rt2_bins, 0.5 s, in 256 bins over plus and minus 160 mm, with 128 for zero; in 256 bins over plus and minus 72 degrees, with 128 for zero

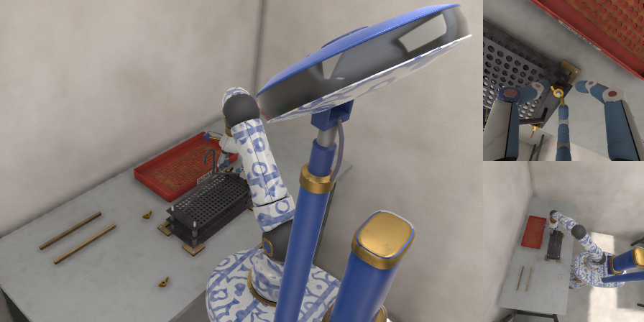R 485 -291 102, 0 5 -100, 0 -100 -5, 46, tips 0 -33 147, 26 15 146, -26 15 147. Base. Camera -315 699 1130, 48 -63 -61, -76 -64 7

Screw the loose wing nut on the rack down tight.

0 128 134 128 125 128 128 197 128 132 127 123 125 126 133 125 126 128 128 128
